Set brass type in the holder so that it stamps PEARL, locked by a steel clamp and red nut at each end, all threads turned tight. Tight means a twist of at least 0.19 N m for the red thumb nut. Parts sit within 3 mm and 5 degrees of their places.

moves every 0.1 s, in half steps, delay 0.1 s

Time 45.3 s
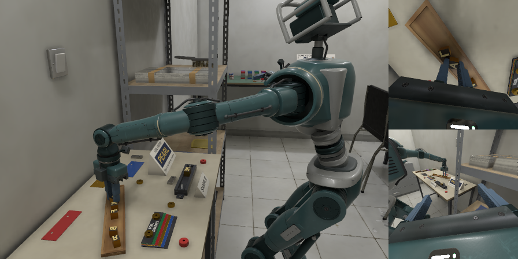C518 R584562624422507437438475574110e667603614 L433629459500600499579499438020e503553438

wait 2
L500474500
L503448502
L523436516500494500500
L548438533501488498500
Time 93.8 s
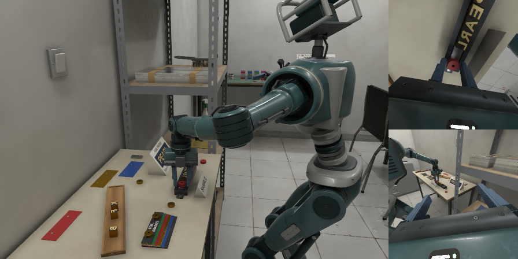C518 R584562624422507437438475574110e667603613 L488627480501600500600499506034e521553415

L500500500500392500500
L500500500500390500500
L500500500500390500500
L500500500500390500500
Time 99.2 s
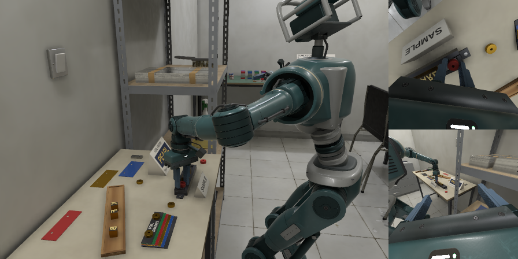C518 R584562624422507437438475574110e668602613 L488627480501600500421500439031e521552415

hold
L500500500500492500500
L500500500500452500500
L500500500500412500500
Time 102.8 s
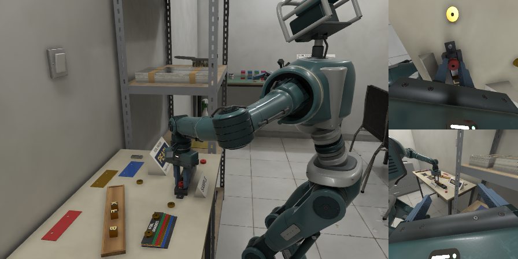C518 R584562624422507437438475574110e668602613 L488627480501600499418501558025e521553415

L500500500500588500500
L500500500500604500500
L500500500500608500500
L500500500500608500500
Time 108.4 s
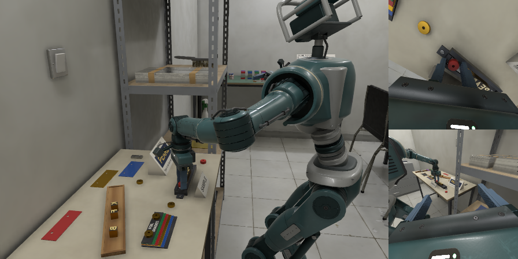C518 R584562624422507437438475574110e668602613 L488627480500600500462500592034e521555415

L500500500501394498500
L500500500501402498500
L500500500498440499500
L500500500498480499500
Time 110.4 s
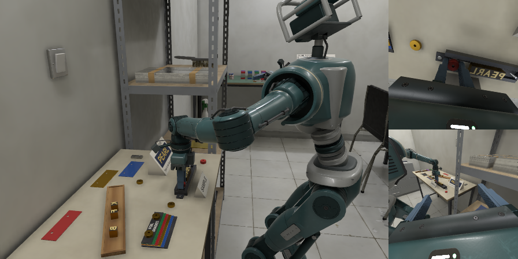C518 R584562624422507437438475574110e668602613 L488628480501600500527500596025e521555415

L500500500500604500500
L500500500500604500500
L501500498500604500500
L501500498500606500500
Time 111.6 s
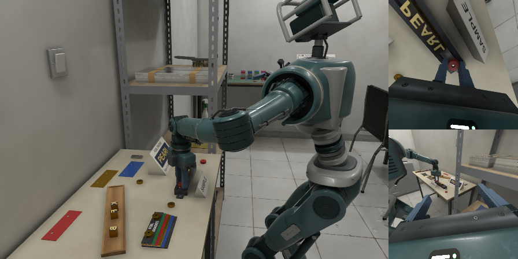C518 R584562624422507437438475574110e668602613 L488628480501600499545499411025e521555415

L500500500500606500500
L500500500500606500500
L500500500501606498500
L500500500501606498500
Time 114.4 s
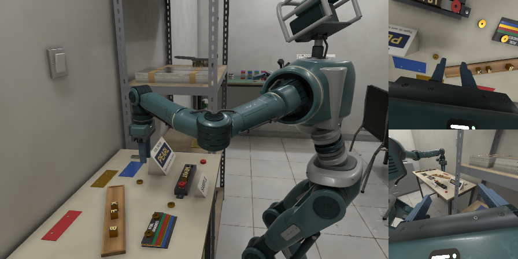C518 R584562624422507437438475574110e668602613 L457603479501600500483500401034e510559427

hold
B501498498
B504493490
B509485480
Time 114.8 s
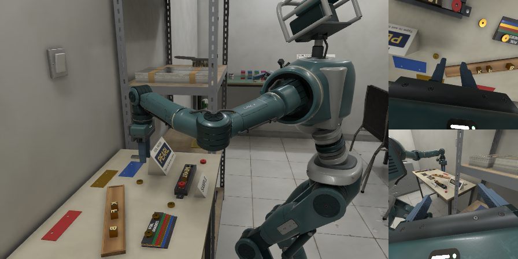C518 R585562624422507438438475575110e668602613 L457603481500600500482500402034e510559428

L499500504500500500500 B513478471
B516473465
B517469460
B518467458
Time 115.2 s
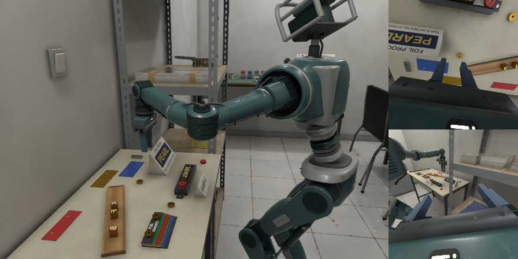C518 R596562638416507446446475580110e676602619 L455603508500600500473500404034e504559447

B518468458
B516472462
B513477468
B510483477
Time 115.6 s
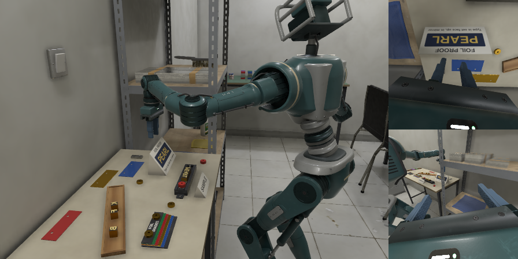C518 R613562655410507456456475586110e691602626 L457603543500600500462500408034e498559477

B506490487
hold
L500500497
hold
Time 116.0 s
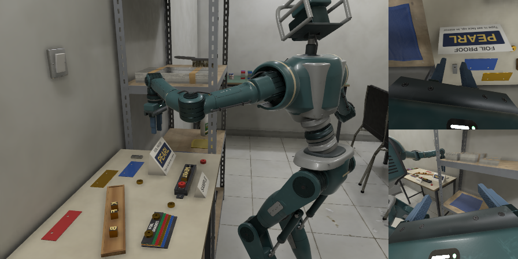C518 R618562659409507459459475588110e696602628 L458603552500600500458500409034e496559489

hold
hold
hold
L469504504500494500500
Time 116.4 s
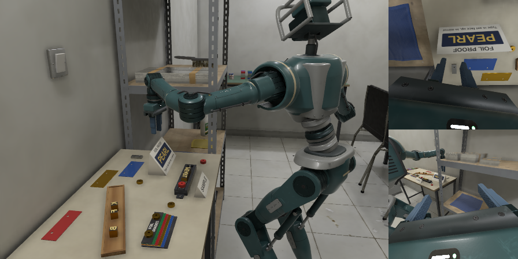C518 R618562659409507459459475588110e696602628 L458603552500600500459500409034e496559488

L440512509500486500500
L427530511500480500500
L430548511500476500500
L445566508500476500500
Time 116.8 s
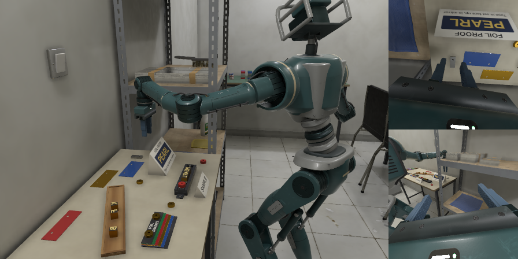C518 R618562659409507459459475588110e696602628 L446608554501600500469500405034e494561495

L462576506500478503500
L476570501500482503500
L486554502502488501500
L493528502500494500500
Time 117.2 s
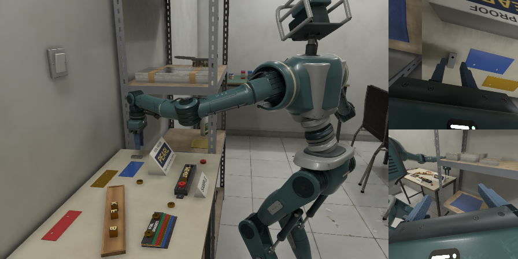C518 R618562659409507459459475588110e696602628 L439623555500600500484500401034e493566503

L497510500
hold
hold
L502514501
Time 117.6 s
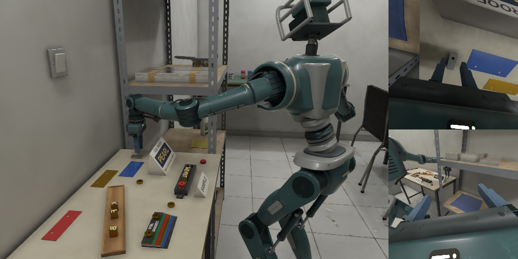C518 R618562659409507459459475588110e696602628 L438625555500600500485500401034e494568504

L502530501500502500500
L500534500
L500528500
L502520501
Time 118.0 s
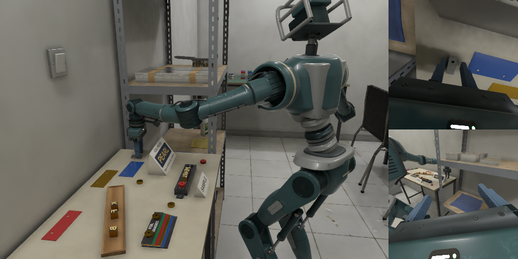C518 R618562659409507459459475588110e696602628 L438631555500600500485500401034e494569505

L500512500
hold
L500502500
L500500500500500500476
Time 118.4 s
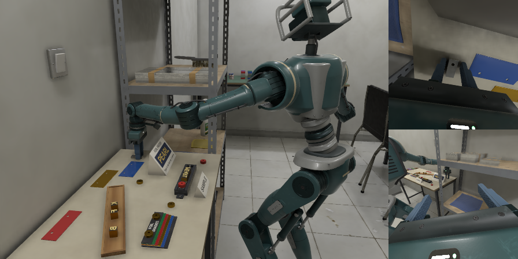C518 R618562659409507459459475588110e696602628 L438633555500600500485500401034e494570505

L500500500
hold
hold
hold
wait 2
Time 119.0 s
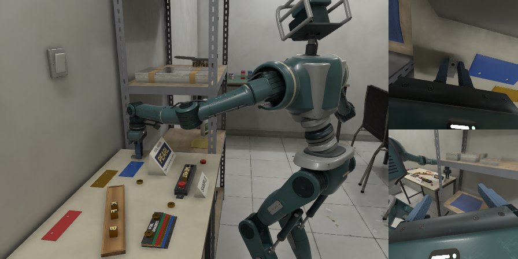C518 R618562659409507459459475588110e696602628 L438633555500600500485500401021e494570505

hold
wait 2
L500474500
L500446500
L504430498500498500500
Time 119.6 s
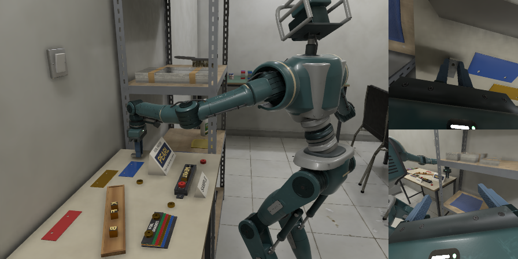C518 R618562659409507459459475588110e696602628 L438629555500600500485500401021e494570505

L508422496498494499500
L517412488498476499500
L530408481500456500500
L552430467500446500500
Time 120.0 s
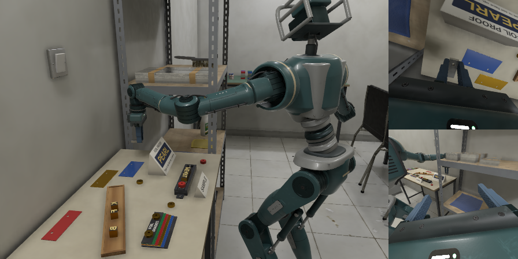C518 R618562659409507459459475588110e696602628 L441611553500600499498499400021e493564501

L572454455501442498500
L582480448501442498500
L587494444501442498500
L590502444500442497500
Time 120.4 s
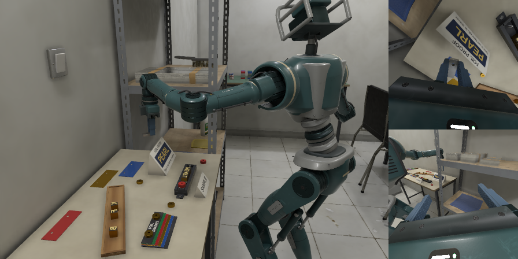C518 R618562659409507459459475588110e696602628 L457602543499600500541500409021e498557484

L589504445500442497500
L589506445501442498500
L589508445501442498500
L584522449501442498500
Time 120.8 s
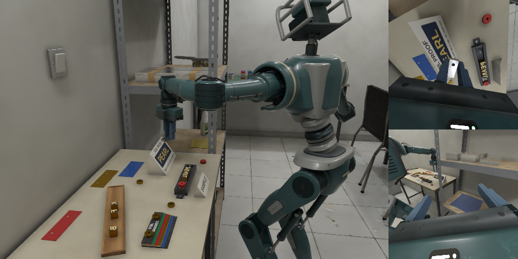C518 R618562659409507459459475588110e696602628 L476603531499600500576500435021e509543466

L573540453501444498500
L558558462501448498500
L544568473501454498500
L529566482500468500500
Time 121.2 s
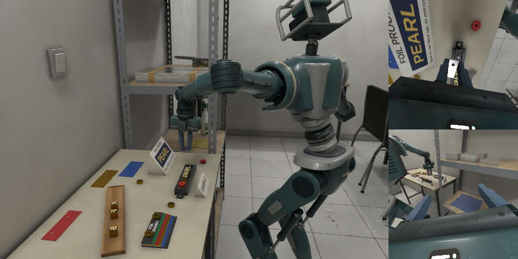C518 R618562659409507459459475588110e696602628 L491613522500600500596500471021e521530458

L516552490500484500500
L508530496500492500500
L501508498
hold
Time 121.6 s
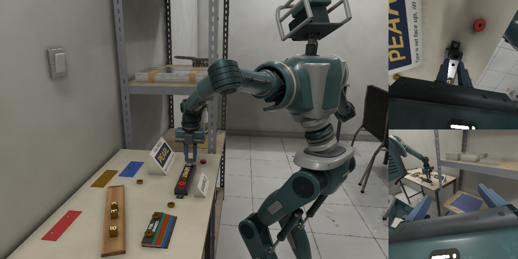C518 R618562659409507459459475588110e696602628 L495622520500600500599500483021e520530459

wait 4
L497500500
hold
hold
hold
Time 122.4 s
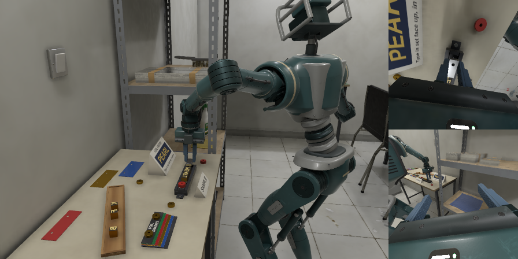C518 R618562659409507459459475588110e696602628 L494622520500600500599500483021e520530459

L500504500498500499500
L500510500497502498500
L500512500
L500510500
L498508499
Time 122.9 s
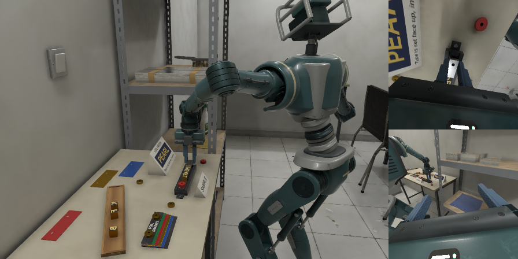C518 R618562659409507459459475588110e696602628 L494624520501600499598499482021e519531459

L498508499
L500504497
L500502497
L500500497
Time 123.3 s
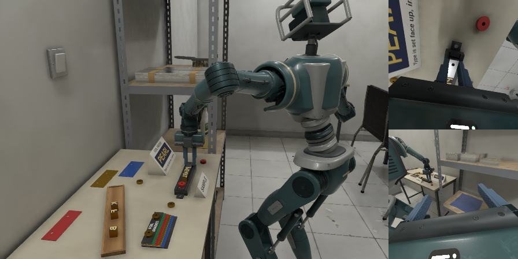C518 R618562659409507459459475588110e696602628 L494626519501600499598499482021e518532460

L498500496
hold
L499500494
L498502496
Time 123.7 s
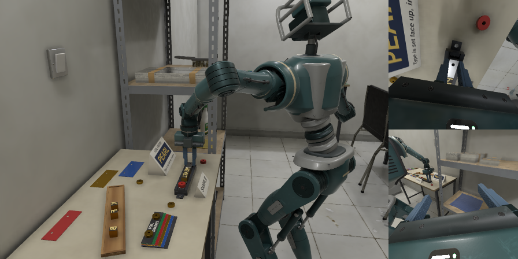C518 R618562659409507459459475588110e696602628 L494626519501600499598499482021e518531460

L500504497
hold
L500504500
hold
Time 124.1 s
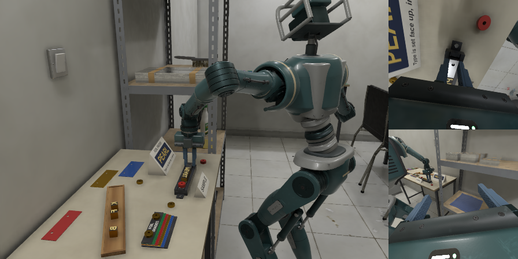C518 R618562659409507459459475588110e696602628 L494626519501600499598499482021e518532460

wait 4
L501500498
hold
hold
hold
L501506498
L501510498
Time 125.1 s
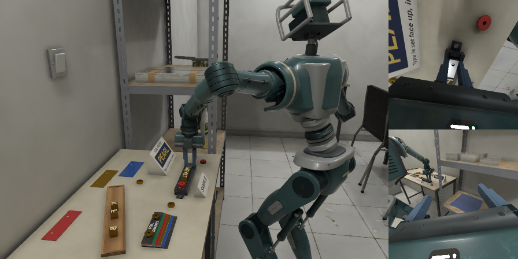C518 R618562659409507459459475588110e696602628 L494627519501600499598499482021e518532460

L501508498
hold
hold
L501502498500500500511
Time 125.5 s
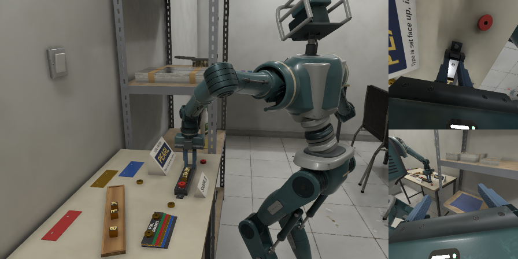C518 R618562659409507459459475588110e696602628 L494628519500600499598499482021e517532460

hold
hold
hold
L502496501
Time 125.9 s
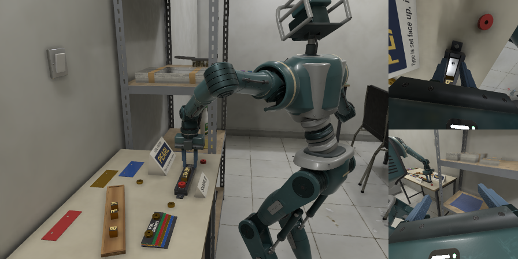C518 R618562659409507459459475588110e696602628 L494628519500600499598500482031e518532460

L503474502498498499500
L502448504500492500503e519490489
L509446512500468500500
L517456524500442500505
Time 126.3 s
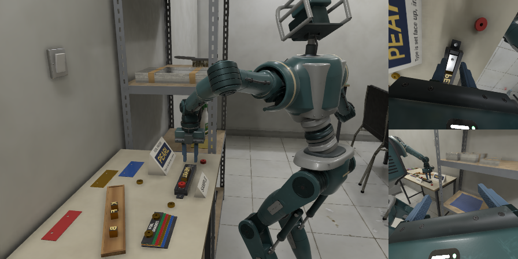C518 R618562659409507459459475588110e696602628 L495621519500600499599499488034e520531459

L521470532500428500500
L524482537502424501500
L526494538502424501500
L527500539500424500503
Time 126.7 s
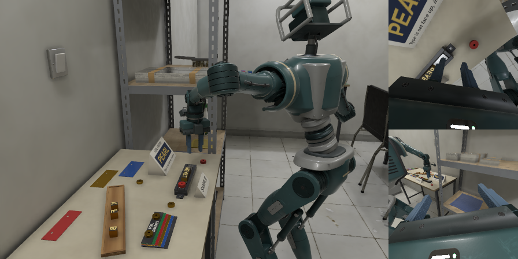C518 R618562659409507459459475588110e696602628 L500615527500600499591500542037e519532459

L526508538500424500500
L524516537502422501500
L522524533503424500500
L519532528501428498500
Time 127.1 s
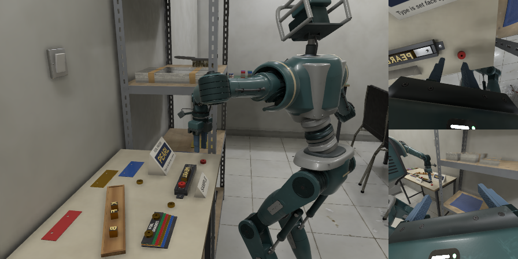C518 R618562659409507459459475588110e696602628 L505617535500600500553500585040e513539463

L514534521500442500500
L510530516500460500500
L505518509500478500500
hold
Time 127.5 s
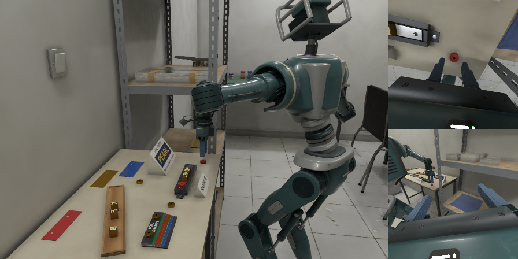C518 R618562659409507459459475588110e696602628 L508624540500600500517500599040e508547467

hold
hold
L499518502
L499534502
L499534502
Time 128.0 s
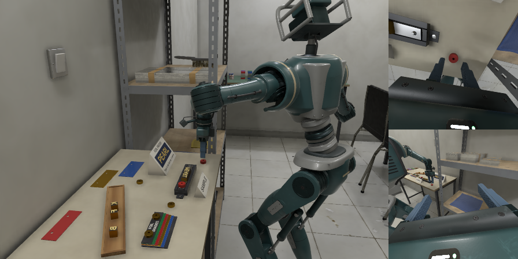C518 R618562659409507459459475588110e696602628 L508626540500600500516500599040e507548468

L497528500
L500522500
L500514500
hold
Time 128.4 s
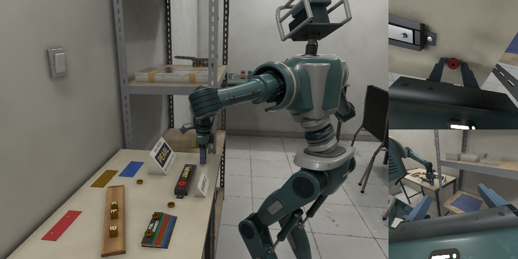C518 R618562659409507459459475588110e696602628 L508632540500600499516501599040e506551470

hold
L500500500500500500473
hold
hold
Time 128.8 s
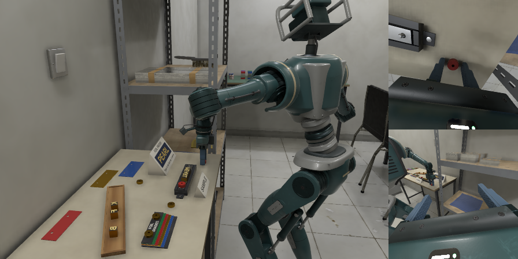C518 R618562659409507459459475588110e696602628 L508633540500600500516500599035e506551470

hold
hold
hold
L500476500
L501450498
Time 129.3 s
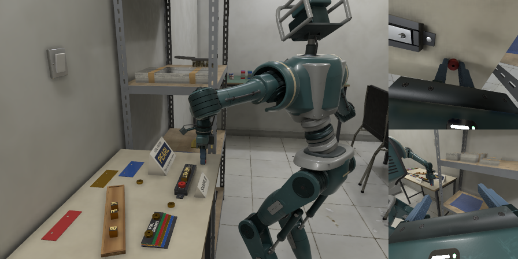C518 R618562659409507459459475588110e696602628 L508633540500600499516501599025e506551470

L499438494498492499500
L496440492498480499500
L490452487500460500500
L485466480500440500500
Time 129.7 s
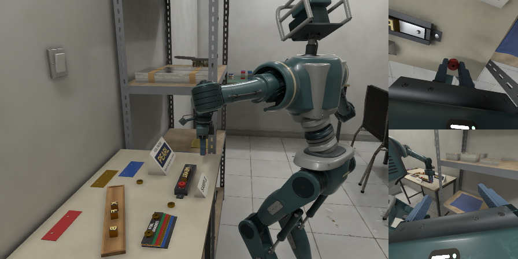C518 R618562659409507459459475588110e696602628 L508621539500600499508501600025e509546467

L481476475500430500500
L479484471500430500500e525474474
L478494470502432501500
L476500469502430501500
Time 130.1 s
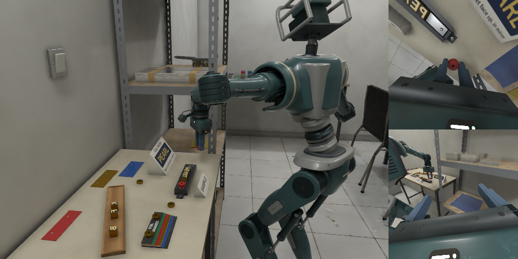C518 R618562659409507459459475588110e696602628 L504615534500600499460501592025e513539462

L478504467501430498500
L475506467501430498500
L478512470500432500500
L480516474500434500500
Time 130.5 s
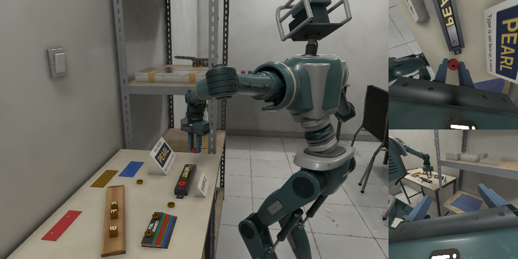C518 R618562659409507459459475588110e696602628 L499615527500600500418500558025e519533459

L481520475500446500500
L485520480500462500500
L491512488500480500500
hold
